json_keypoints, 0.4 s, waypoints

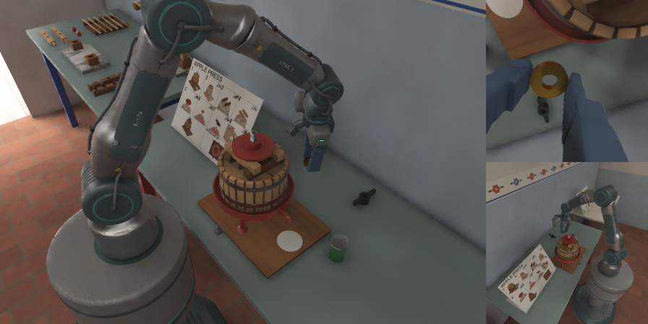R 553 -88 235, 8 13 -99, 46 87 16, 38. Base. Camera -19 -646 904, 40 63 -66, 84 -55 -2
{"arm": {"points": [543.5, -104.1, 353.8, 539.9, -113.6, 230.7, 567.0, -62.7, 239.8]}, "base": [0.0, 0.0, 0.000]}

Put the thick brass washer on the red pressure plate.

{"arm": {"points": [455.8, -27.4, 468.0, 453.7, -32.2, 345.7, 476.2, 10.2, 353.3]}, "base": [0.0, 0.1, 0.000]}
